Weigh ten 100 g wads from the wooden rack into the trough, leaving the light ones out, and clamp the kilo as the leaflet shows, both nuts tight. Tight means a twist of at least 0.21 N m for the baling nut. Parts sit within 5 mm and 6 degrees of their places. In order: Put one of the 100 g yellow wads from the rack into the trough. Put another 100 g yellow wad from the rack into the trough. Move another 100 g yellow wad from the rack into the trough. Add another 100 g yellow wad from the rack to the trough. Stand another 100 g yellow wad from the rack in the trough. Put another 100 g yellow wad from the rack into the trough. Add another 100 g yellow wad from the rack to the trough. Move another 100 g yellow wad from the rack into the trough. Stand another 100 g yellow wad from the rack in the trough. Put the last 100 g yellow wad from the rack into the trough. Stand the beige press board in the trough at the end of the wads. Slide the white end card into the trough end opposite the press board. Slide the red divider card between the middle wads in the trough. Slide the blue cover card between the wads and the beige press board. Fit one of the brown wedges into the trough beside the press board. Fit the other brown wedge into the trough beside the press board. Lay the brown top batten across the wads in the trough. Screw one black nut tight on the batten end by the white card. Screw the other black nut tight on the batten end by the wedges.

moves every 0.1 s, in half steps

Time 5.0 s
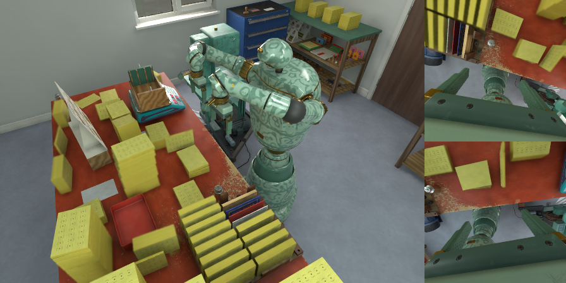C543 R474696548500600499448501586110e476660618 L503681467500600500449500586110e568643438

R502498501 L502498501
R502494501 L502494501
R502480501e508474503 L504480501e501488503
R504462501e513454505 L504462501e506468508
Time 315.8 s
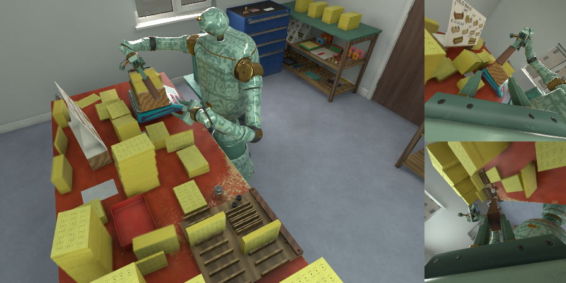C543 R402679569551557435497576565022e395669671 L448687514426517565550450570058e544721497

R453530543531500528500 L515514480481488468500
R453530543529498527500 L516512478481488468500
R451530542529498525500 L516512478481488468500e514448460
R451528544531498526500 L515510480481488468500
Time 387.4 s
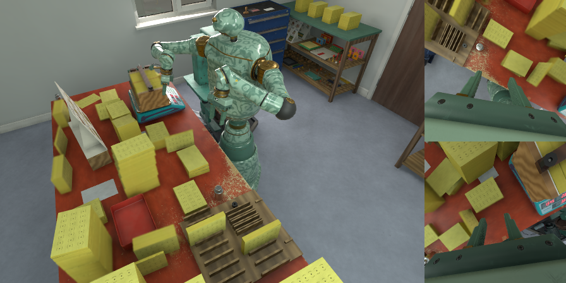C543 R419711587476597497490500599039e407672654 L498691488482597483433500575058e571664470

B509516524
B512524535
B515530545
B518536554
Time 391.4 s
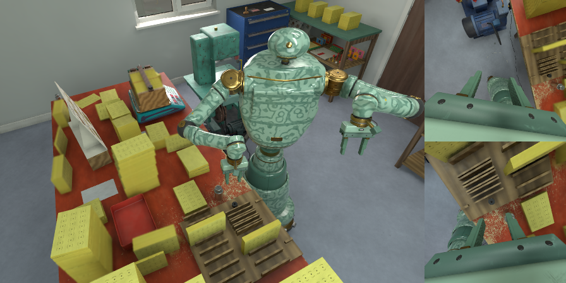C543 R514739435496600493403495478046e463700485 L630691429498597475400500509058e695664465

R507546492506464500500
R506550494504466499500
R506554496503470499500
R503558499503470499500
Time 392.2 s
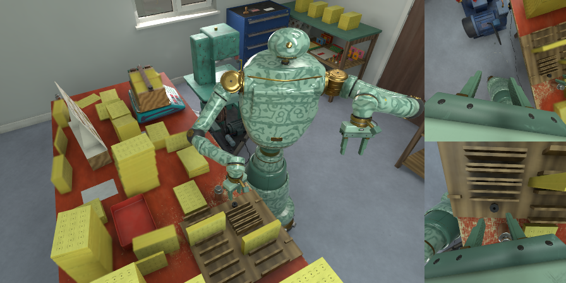C543 R516763433500600500424500435046e472715490 L630691429498597475400500509058e695664465

R499512502
hold
hold
R504528501
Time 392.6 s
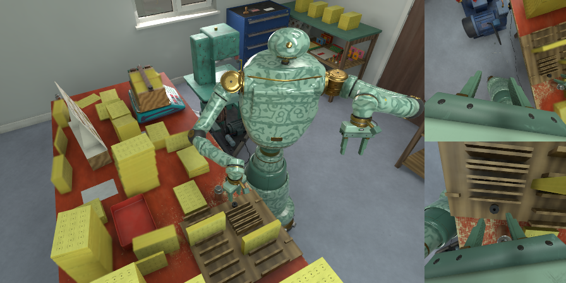C543 R516766433500600500428500431046e473716491 L630691429498597475400500509058e695664465

R505558504499498502500
R503564503
R499554502
R499542502
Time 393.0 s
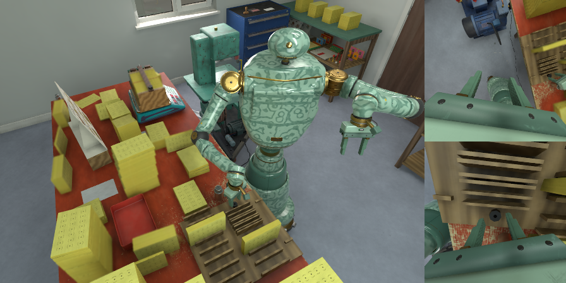C543 R517777434499600500428500430046e476721494 L630691429498597475400500509058e695664465

R499532502
R500528500
R502524501
R500514500
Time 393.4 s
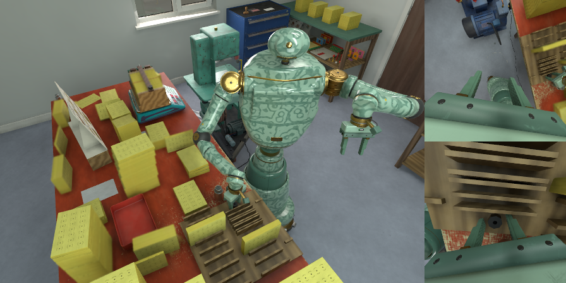C543 R517784434499600500428500430046e478723495 L630691429498597475400500509058e695664465

R500504500
hold
R499500502500500500460
R499500502500500500460
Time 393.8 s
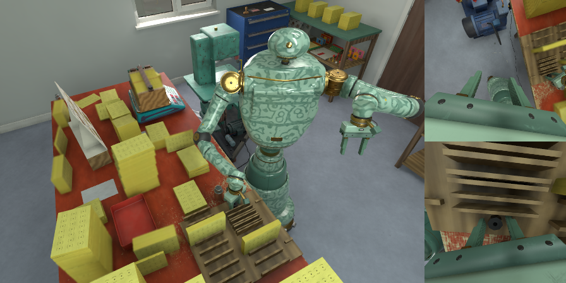C543 R517786434499600500428500430028e479723495 L630691429498597475400500509058e695664465

R500498500500500500472
R500498500
hold
hold
R500492500
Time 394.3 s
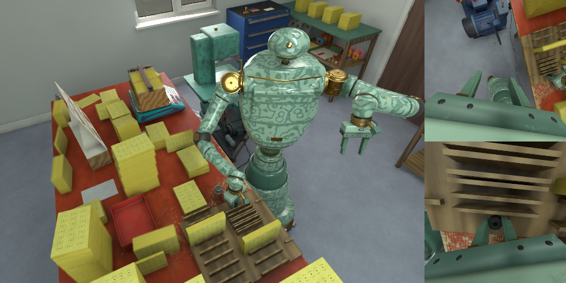C543 R517786434499600500428500430027e478723495 L630691429498597475400500509058e695664465

R500452500
R499410502500498500500
R499392502500486500500
R499390502502474501500
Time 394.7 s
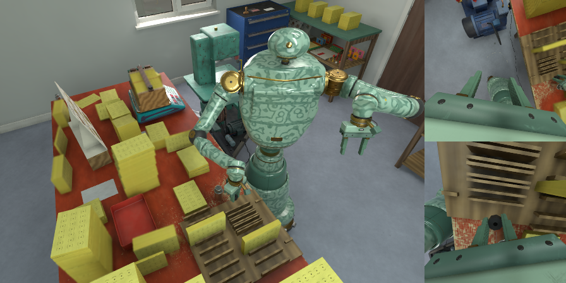C543 R517767434499600499433499425027e474718492 L630691429498597475400500509058e695664465

R499388502503468499500
R498390506503466499500e473448469
R492394512502464501500e471444475
R485398520502462501500e464438481
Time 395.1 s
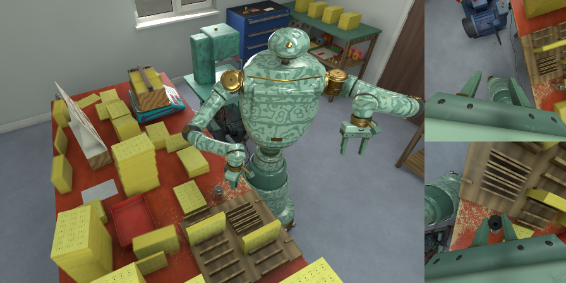C543 R515744435500600499454499411027e467707486 L630691429498597475400500509058e695664465

R478400528502462501500e456432491
R473404535502464501500e456430500
R471406536502464501500e458430505
R471406536502464501500e459422509
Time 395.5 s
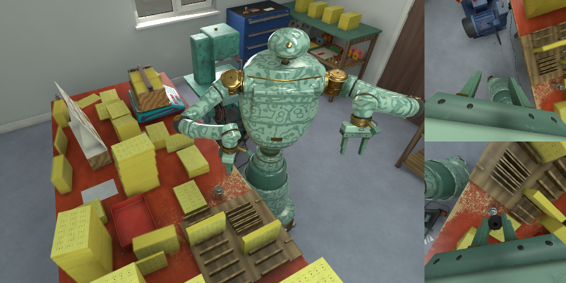C543 R510723442500600499480499402027e458692486 L630691429498597475400500509058e695664465

R471404536502462501500e460412512
R473412535502466501500e464414517
R483446524503478499500e478446514
R494478511
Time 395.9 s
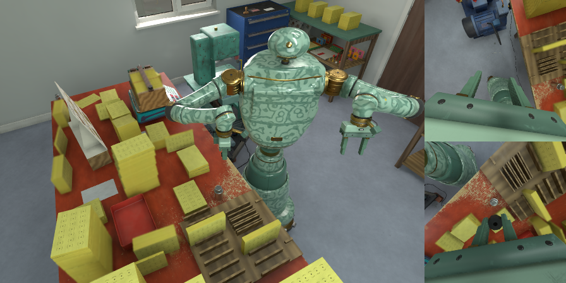C543 R505709448500600499500499400027e450677490 L630691429498597475400500509058e695664465

R499496502
hold
hold
B499498497
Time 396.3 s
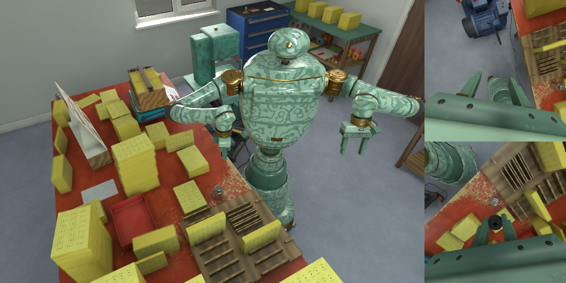C543 R505709448500600500500500400027e450676490 L630691429498597475400500509058e695664465

B497493490
B495487483
B493482477
B491478470
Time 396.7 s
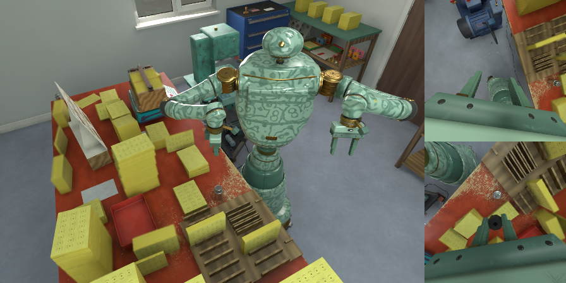C543 R494709455500600500494500400027e443676498 L618691429496597476401500515058e687664462

B488473463
B486469458
B485465453
B483462448
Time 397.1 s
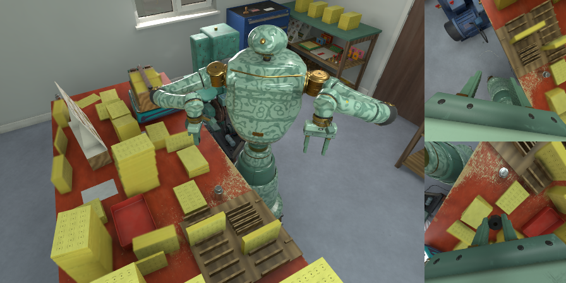C543 R471709475500600500481500402027e427676522 L590691432493597476404500528058e664664457

B482459444
B481457441
B480455439
B479454437
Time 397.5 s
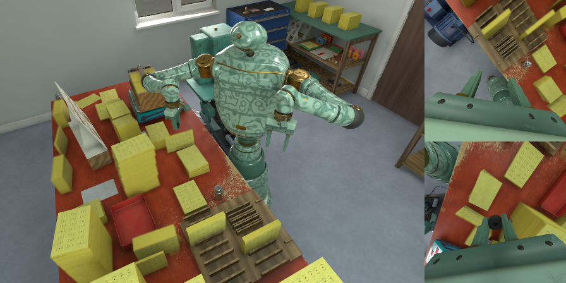C543 R444709506500600500464500407027e410676559 L553691443489597478410500545058e632664453

B478454436
B478454437
B479454438
B480455439
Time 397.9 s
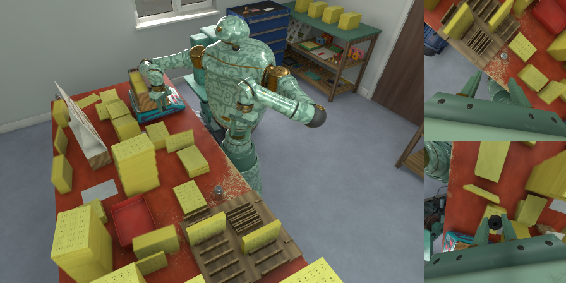C543 R424709539500600500449500414027e399676602 L522691458486597480419500559058e596664456

B481457441
B482460445
B483462449
B485466454
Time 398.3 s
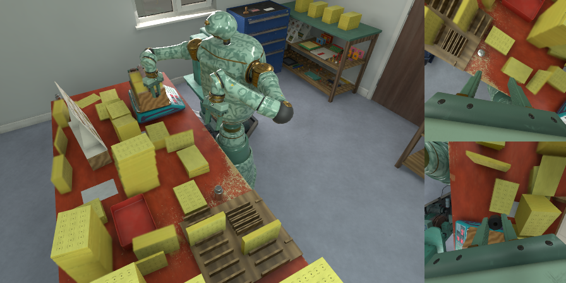C543 R410709574500600500435500424027e396676642 L493691479482597483430500572058e566664464

B487470459
B489474465
B491478471
B493483478
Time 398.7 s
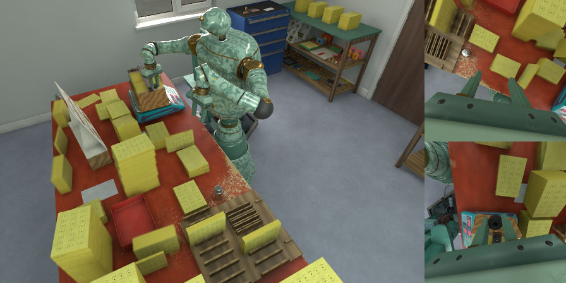C543 R404709601500600500427500432027e397676667 L475691496481597485439500579058e547664472

B496489485
B498494492
hold
hold
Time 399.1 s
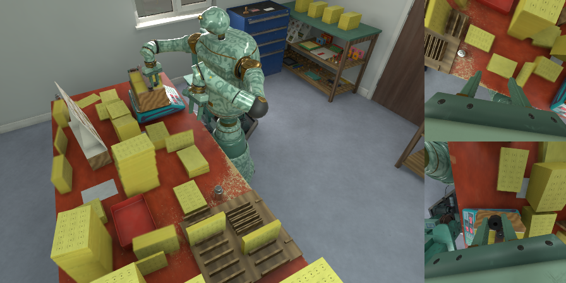C543 R403709605500600500425500433027e398676674 L472691499480597485441500581058e542664475

hold
hold
R479500542500486500500
R459500583500472500500
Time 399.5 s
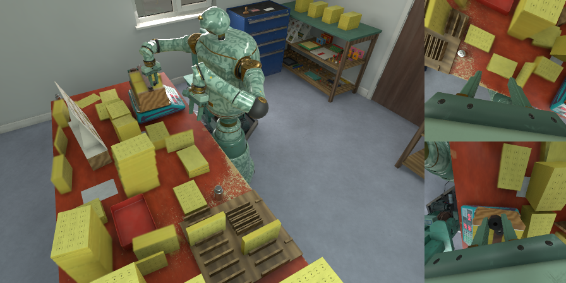C543 R400709611500600500430500428027e399676677 L472691499480597485441500581058e542664475

R452500602500468500500
R452500602502468501500
R451500599502468501500
R451500598502468501500
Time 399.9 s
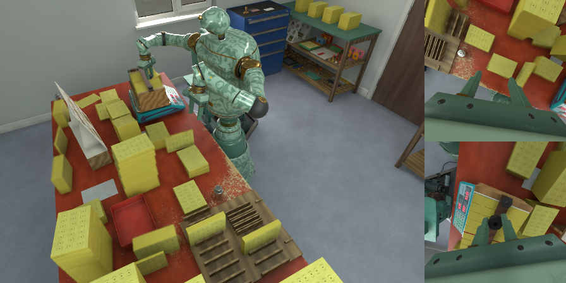C543 R391709630500600500447500415027e410672697 L472691499480597485441500581058e542664475

R453500598500468500500
R451500599500466500500
R451498599500466500500
R451498599499466502500
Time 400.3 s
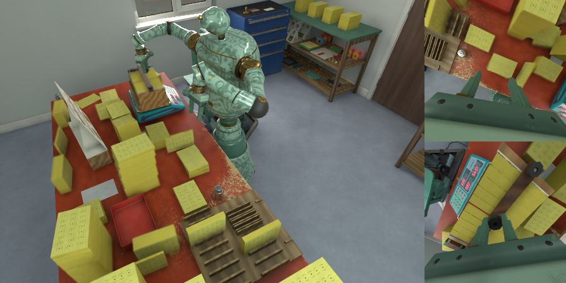C543 R379709654501600500472500404027e422658710 L472691499480597485441500580058e542664475

R451500599501468503500
R451500599501468503500
R451500598502466501500
R453500594500468500500
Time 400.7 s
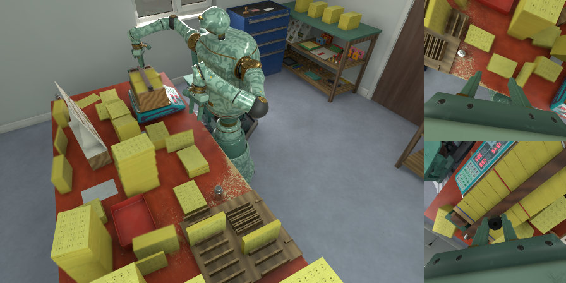C543 R368709675501600500496500400027e429651714 L472691499480597485441500580058e542664474

R458500585500472500500
R464500574501474503500
R466500569501476503500
R466500569502476501500
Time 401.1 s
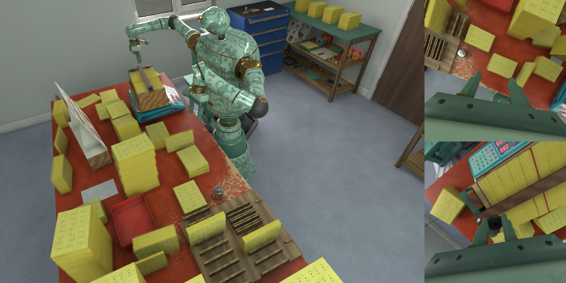C543 R360709692500600500514500401027e430652715 L472691499480597485441500581058e542664474

R465500570502476501500
R467502565502478501500
R480502540502486501500
R494500511500494500500
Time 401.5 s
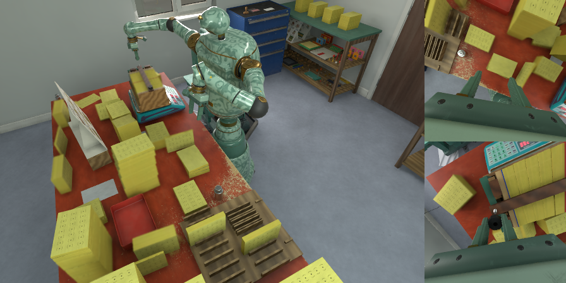C543 R355709703500600500527500404027e427655713 L472691499480597485441500580058e542664474

hold
hold
R498530499
R498556499
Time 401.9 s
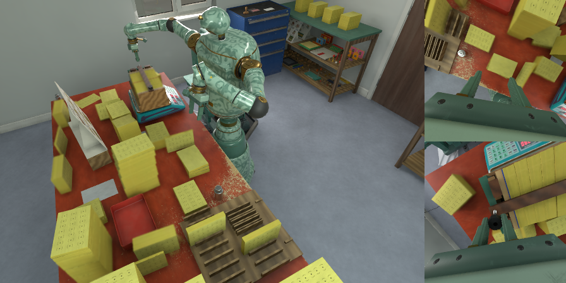C543 R355714703500600500527500404027e427655713 L472691499480597485441500580058e542664475

R500548500
R501526498
R503514499500500500500
R503512499
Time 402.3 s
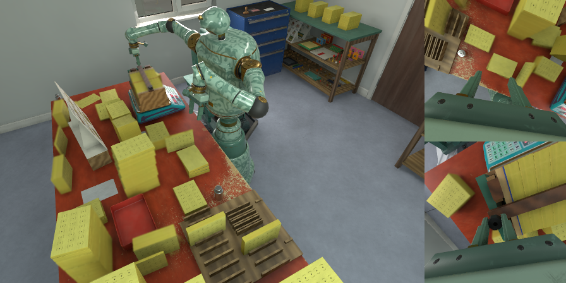C543 R355719703500600500527500404027e426656713 L472691499480597485441500580058e542664474

hold
hold
hold
R501506498
